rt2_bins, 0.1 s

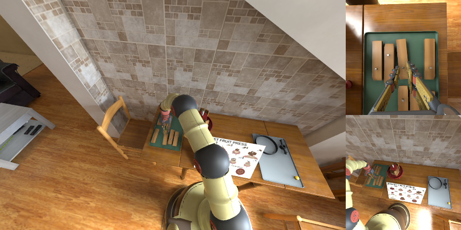R 591 314 801, -23 -1 -97, 6 100 -2, 21. Base. Camera 54 203 1748, 61 5 -79, 9 -100 0

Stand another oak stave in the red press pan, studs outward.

0 129 128 129 130 140 132 175 128 128 128
